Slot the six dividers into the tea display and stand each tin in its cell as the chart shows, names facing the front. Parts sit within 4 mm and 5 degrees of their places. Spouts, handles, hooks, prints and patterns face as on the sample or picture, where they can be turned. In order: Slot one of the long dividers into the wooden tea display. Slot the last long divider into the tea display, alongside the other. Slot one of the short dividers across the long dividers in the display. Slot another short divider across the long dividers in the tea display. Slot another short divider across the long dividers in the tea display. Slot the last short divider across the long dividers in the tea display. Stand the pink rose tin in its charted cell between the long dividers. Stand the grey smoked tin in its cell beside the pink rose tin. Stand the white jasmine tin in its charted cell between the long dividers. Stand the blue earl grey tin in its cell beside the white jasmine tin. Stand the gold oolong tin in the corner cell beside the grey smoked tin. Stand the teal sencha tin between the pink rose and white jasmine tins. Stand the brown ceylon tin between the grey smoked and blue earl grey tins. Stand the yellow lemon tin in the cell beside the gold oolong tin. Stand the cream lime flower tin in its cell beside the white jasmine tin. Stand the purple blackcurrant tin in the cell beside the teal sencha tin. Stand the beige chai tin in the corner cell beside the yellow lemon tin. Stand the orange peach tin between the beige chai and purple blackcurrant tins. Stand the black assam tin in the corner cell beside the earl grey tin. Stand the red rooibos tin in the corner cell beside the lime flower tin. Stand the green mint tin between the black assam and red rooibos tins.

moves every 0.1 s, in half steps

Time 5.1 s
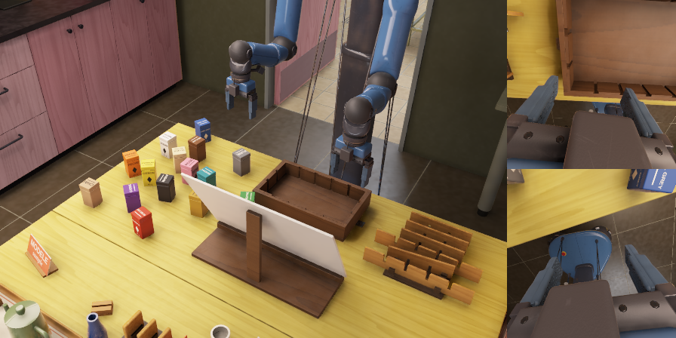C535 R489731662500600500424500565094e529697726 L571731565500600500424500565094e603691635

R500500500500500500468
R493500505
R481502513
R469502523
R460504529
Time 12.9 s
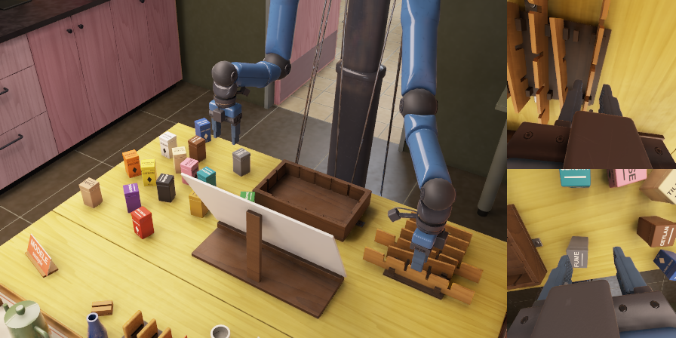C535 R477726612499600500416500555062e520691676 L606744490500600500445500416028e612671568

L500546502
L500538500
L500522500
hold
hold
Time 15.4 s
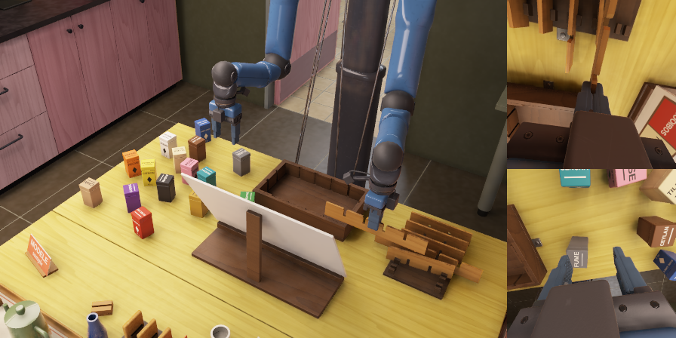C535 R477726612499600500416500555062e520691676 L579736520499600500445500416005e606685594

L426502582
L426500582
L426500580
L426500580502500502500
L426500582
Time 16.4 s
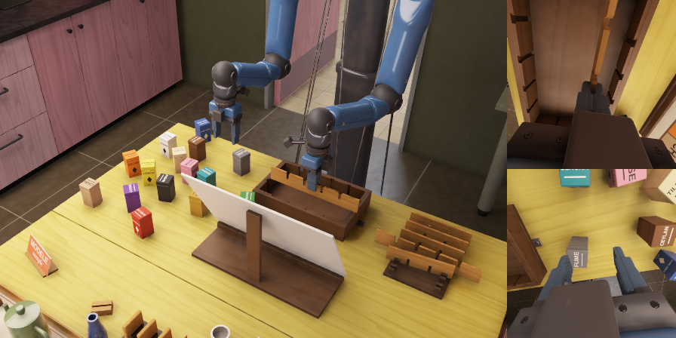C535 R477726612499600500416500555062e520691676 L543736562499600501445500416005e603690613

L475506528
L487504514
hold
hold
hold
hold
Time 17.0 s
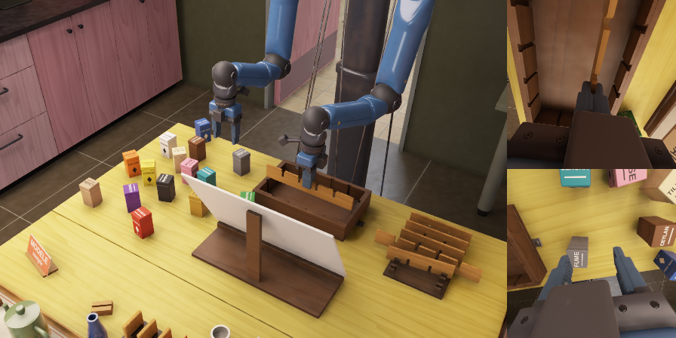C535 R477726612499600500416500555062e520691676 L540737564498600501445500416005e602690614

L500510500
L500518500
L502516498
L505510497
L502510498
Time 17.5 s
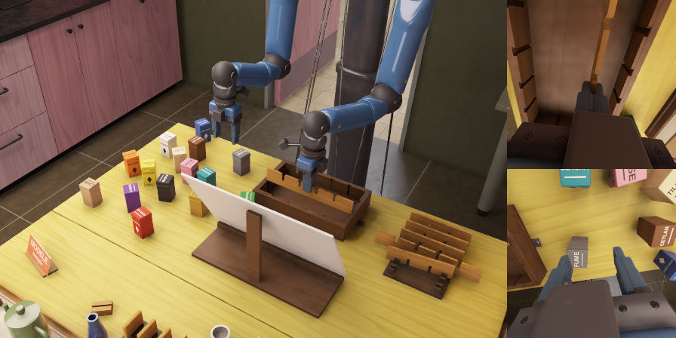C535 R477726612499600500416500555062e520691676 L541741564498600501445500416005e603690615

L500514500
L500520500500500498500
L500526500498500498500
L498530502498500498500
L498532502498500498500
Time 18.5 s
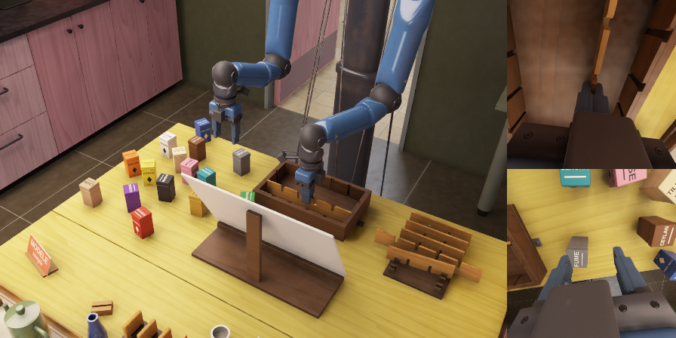C535 R477726612499600500416500555062e520691676 L540751564500600500445500416005e602690614

L500502500
hold
hold
hold
hold
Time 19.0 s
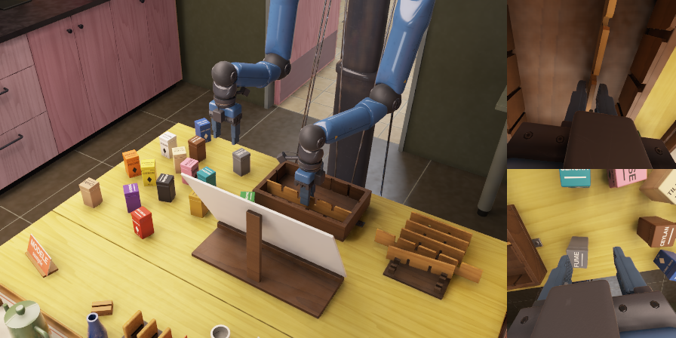C535 R477726612499600500416500555062e520691676 L540752564500600500445500416018e602690614

hold
L500498502
hold
hold
hold
L500488500
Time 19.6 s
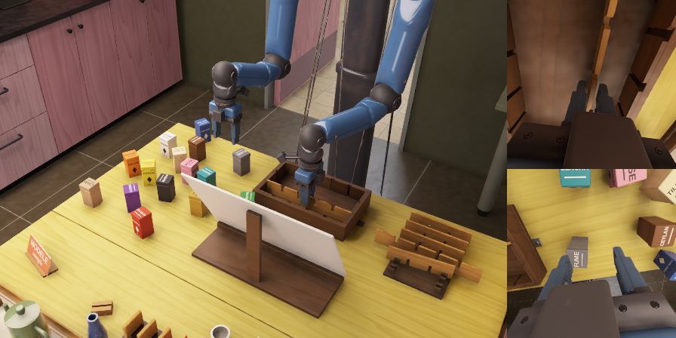C535 R477726612499600500416500555062e520691676 L540752564500600500445500416018e602690615

L500474500
L500460500
L505454497500500500510
L523464484
L544480470
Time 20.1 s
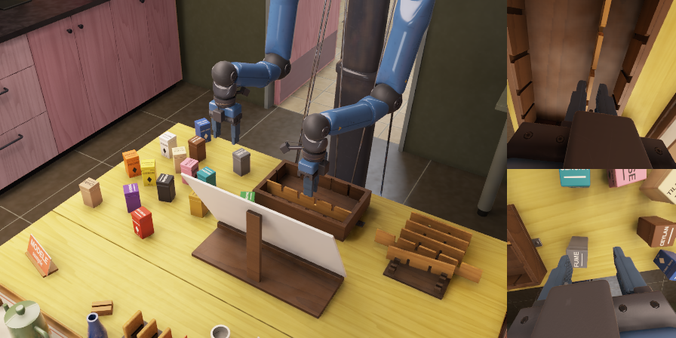C535 R477726612499600500416500555062e520691676 L544742562500600500445500416018e603690614

L565492455
L577498447
L582500442
L582498440
L582500442
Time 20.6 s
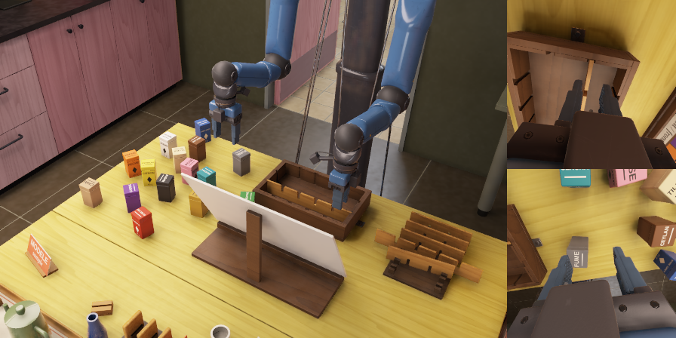C535 R477726612499600500416500555062e520691676 L565741546499600500445500416028e608691613

L582500442
L582500442
L582498440
L582500442
L582500442
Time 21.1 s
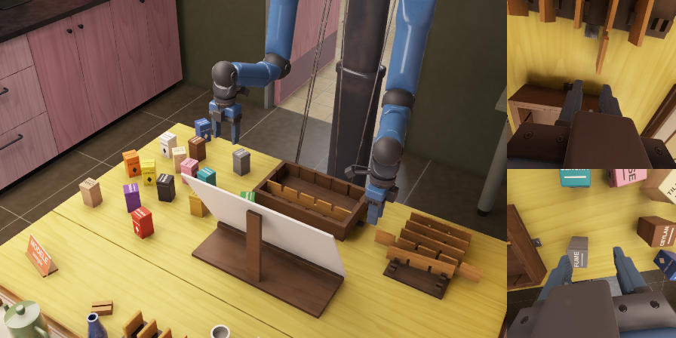C535 R477726612499600500416500555062e520691676 L587741530499600500445500416028e610690607

L582500442
L582498442
L582498444
L577500445
L568500452
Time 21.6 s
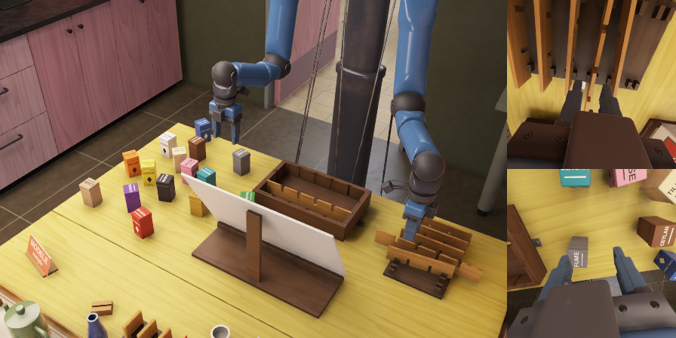C535 R477726612499600500416500555062e520691676 L608741514499600500445500416028e614686595

L556500460
L542502469
L528504479
L514504490
hold
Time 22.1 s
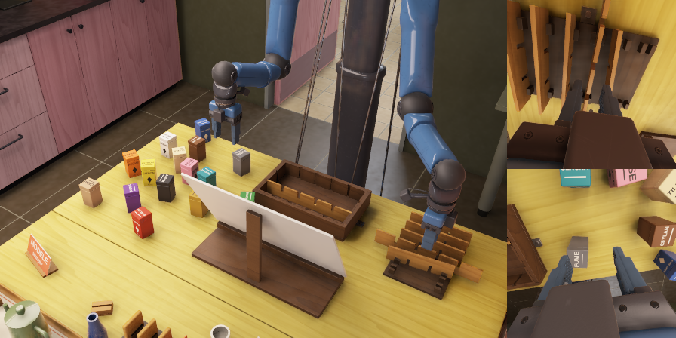C535 R477726612499600500416500555062e520691676 L617742507500600500445500416028e617683587

hold
hold
L502522500
L502542500
L502546500
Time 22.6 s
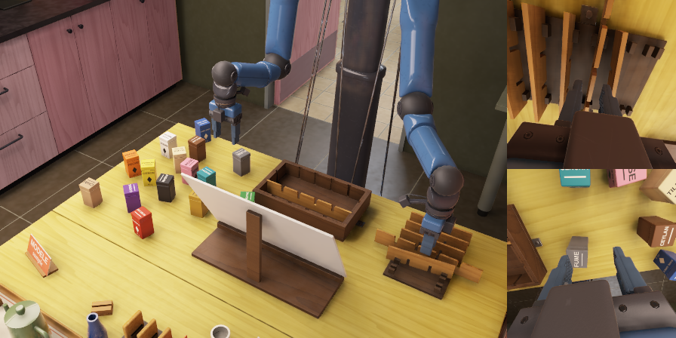C535 R477726612499600500416500555062e520691676 L617748508500600500445500416028e617683587

L500540500
L500524500
hold
hold
L500498502500500500472
hold
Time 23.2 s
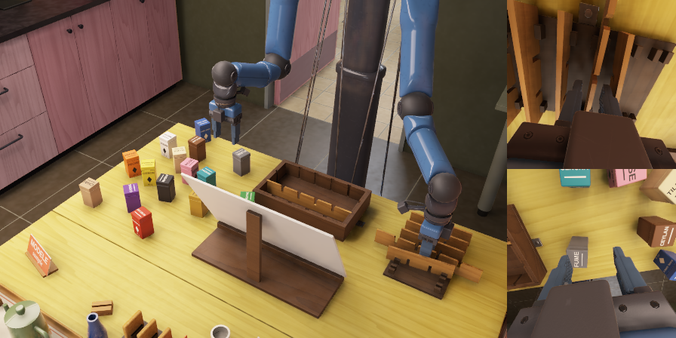C535 R477726612499600500416500555062e520691676 L617752508500600500445500416025e617683587

hold
hold
hold
hold
L500496500
L500480500
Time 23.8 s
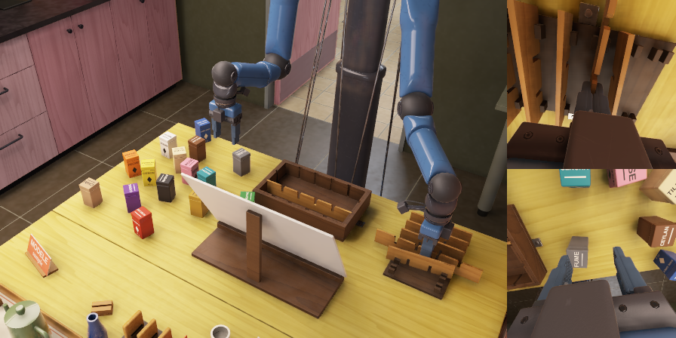C535 R477726612499600500416500555062e520691676 L617752508500600500445500416005e617683587

L498462502
L490448512
L475442526
L453450544
L436462561
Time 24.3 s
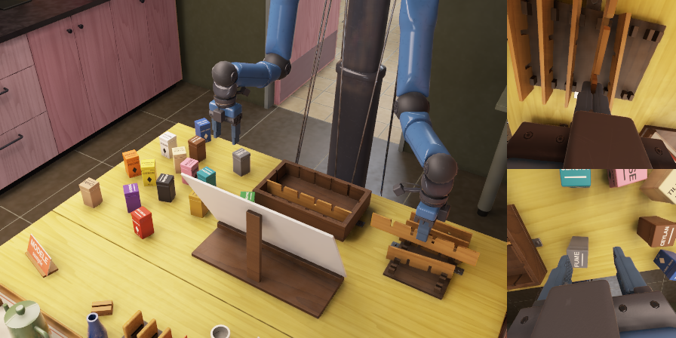C535 R477726612499600500416500555062e520691676 L612739513500600500445500416005e615686593

L426478572
L423488575502500502500
L423496575
L423500573
L423502575
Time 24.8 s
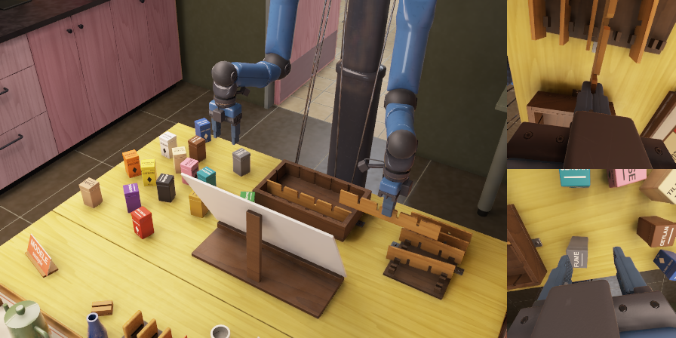C535 R477726612499600500416500555062e520691676 L593736531500600500445500416005e612690609

L421500575
L421500575502500502500
L421500575
L423500575
L423500575
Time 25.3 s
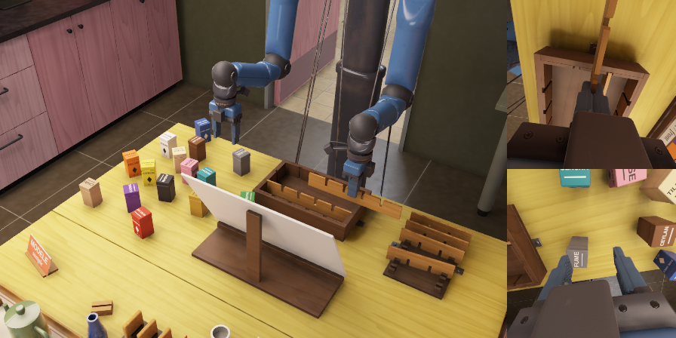C535 R477726612499600500416500555062e520691676 L572736552499600500445500416005e613692621

L423500573
L424502571502500502500
L433502563
L443500553
L459504537
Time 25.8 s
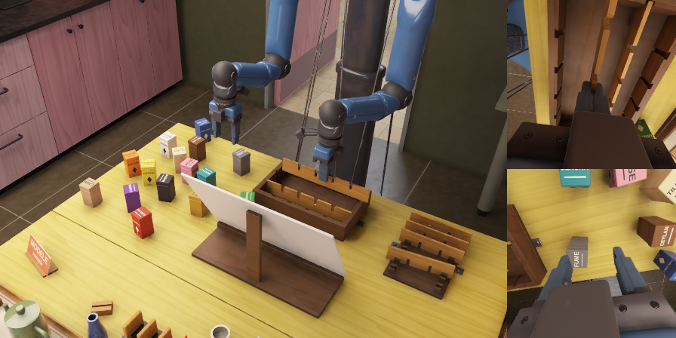C535 R477726612499600500416500555062e520691676 L553736572499600501445500416005e613692623

L471506525
L485504514
hold
hold
hold
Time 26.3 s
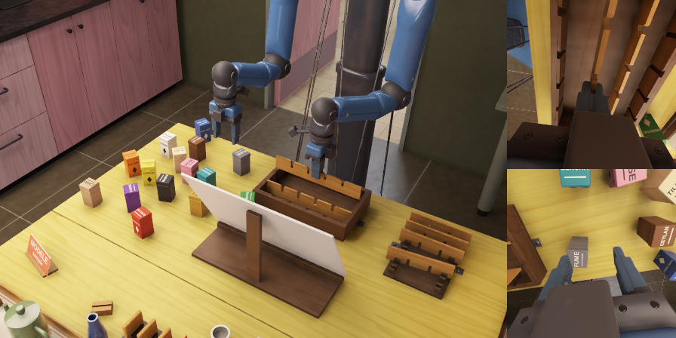C535 R477726612499600500416500555062e520691676 L548737576498600501445500416005e612692623

hold
L500510500
L500518498
L502516498
L505510497
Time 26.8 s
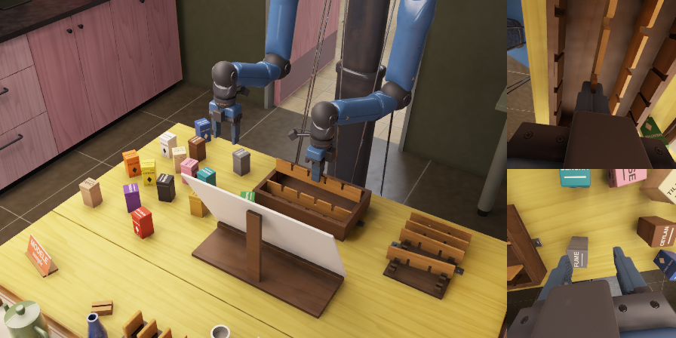C535 R477726612499600500416500555062e520691676 L548740576498600501445500416005e612692623

L502510498
L502512500
L500520500
L500528500498500498500
L500532500
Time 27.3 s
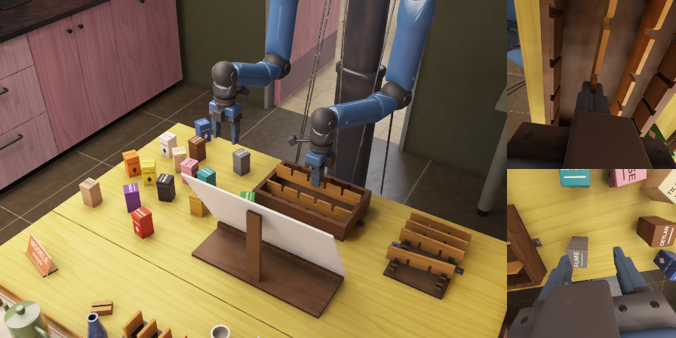C535 R477726612499600500416500555062e520691676 L549746576499600500445500416005e613692624

L500532502498500498500
L500528502
L500520500
L500512500
L500506500500500500513
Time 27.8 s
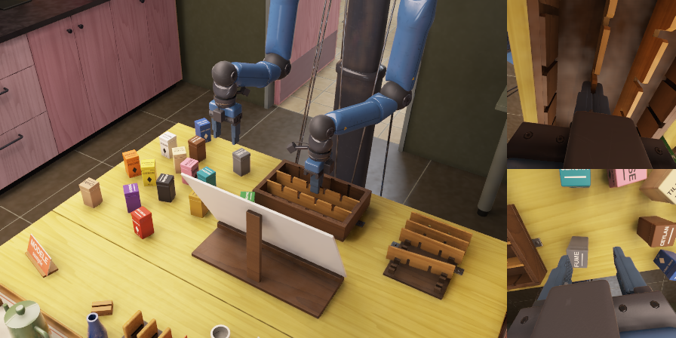C535 R477726612499600500416500555062e520691676 L548751576500600500445500416005e613692624

hold
L500502500
hold
hold
hold
hold
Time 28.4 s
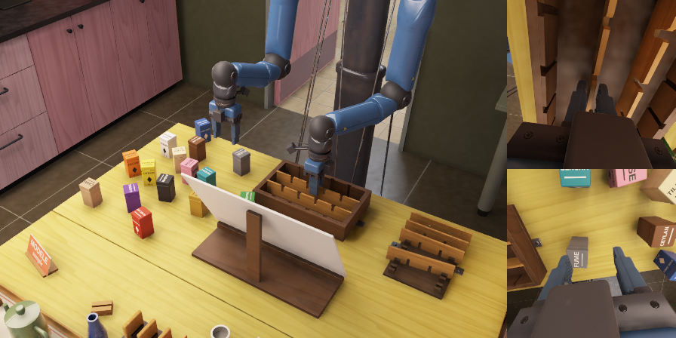C535 R477726612499600500416500555062e520691676 L548752576500600500445500416018e613692624

hold
hold
hold
L500488500
L500474500
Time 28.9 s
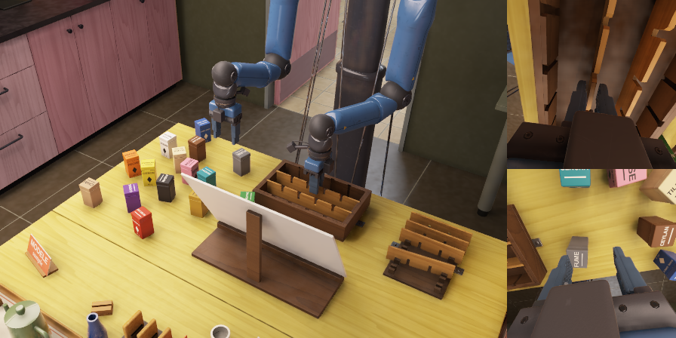C535 R477726612499600500416500555062e520691676 L548751576500600500445500416018e613692624

L500460500
L504454499500500500510
L525464484
L551480469
L573492457
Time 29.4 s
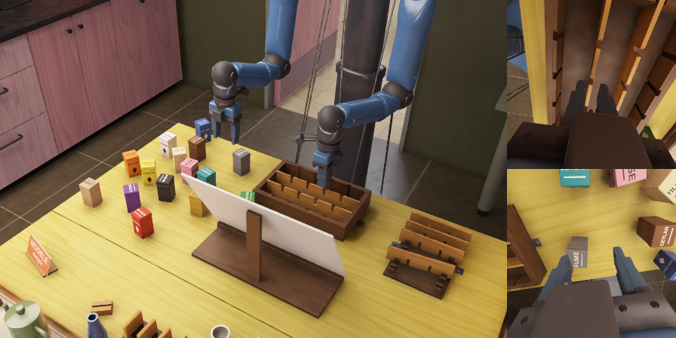C535 R477726612500600500416500555062e520691676 L556741571500600500445500416027e614692624

L587498449
L589500445
L591500446
L591500446
L592500444
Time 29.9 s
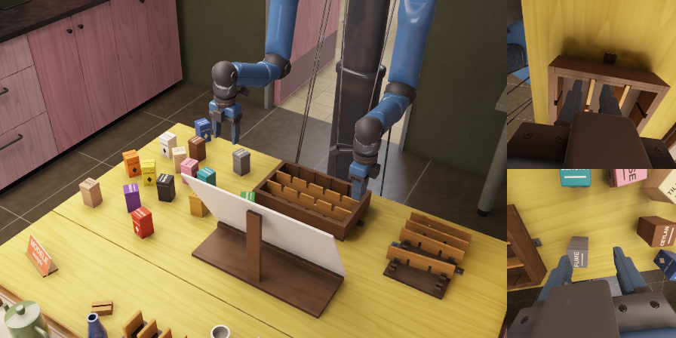C535 R477726612499600500416500555062e520691676 L580741556499600500445500416028e617692627

L592500442
L592500444
L592500444
L592500444
L592500444
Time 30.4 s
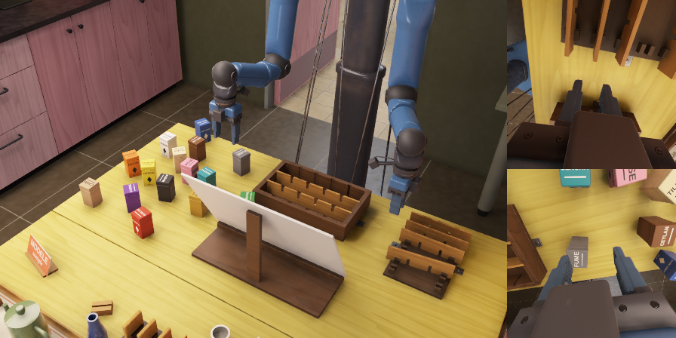C535 R477726612499600500416500555062e520691676 L603741542499600500445500416028e616692620

L589500445
L579500449
L567500457
L549502468
L532506480
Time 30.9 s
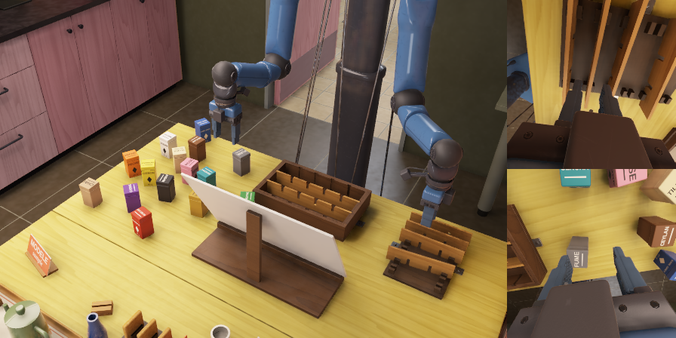C535 R477726612499600500416500555062e520691676 L622742529500600500445500416028e618690609

L516504489
L505500497
hold
hold
L514504492
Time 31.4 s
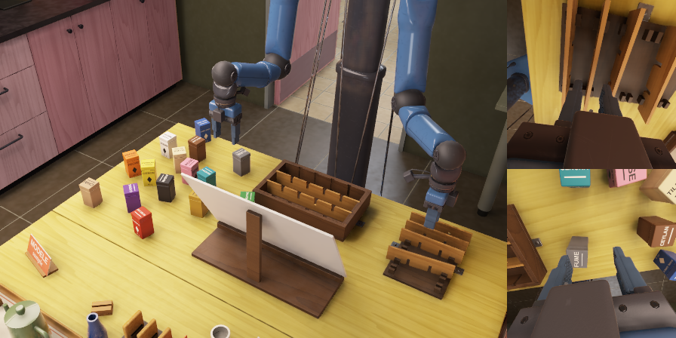C535 R477726612499600500416500555062e520691676 L624742528500600500445500416028e618690607

L525508486
L523516486
L514526492
L507528497
L502528498
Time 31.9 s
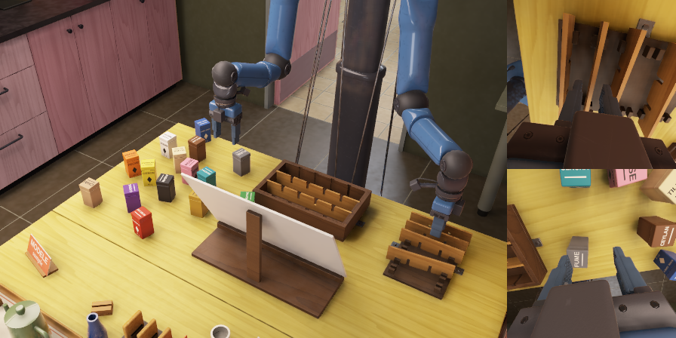C535 R477726612499600500416500555062e520691676 L629748525500600500445500416028e620689605

L500526500
L500522502
L500514500
hold
hold
L500498500500500500472
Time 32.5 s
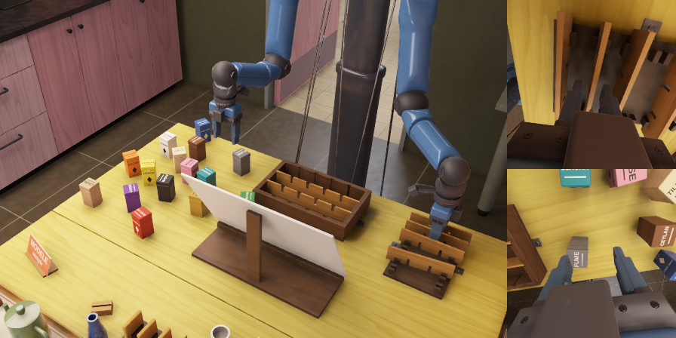C535 R477726612499600500416500555062e520691676 L629753525500600500445500416028e620689604

hold
hold
hold
hold
hold
hold
